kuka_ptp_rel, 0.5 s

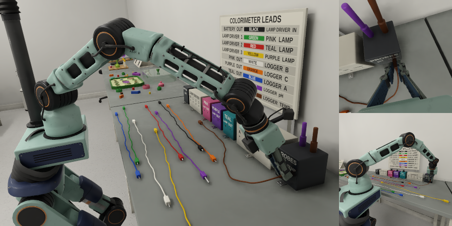R joints 51 56 14 66 14 38 -54, 628 -435 839, 50 0 -87, -2 -100 0, 13. Torso joints 282. Base. Camera 161 -967 1266, 25 91 -33, 95 -29 -7

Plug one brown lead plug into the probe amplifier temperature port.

PTP_REL {A1 2.38, A2 -2.33, A3 1.38, A4 4.76, A5 0.74, A6 -1.96, A7 -2.09}
GRIP(29.9)
SET_base({forward 0.4, left -0.1, turn_left 0.05})
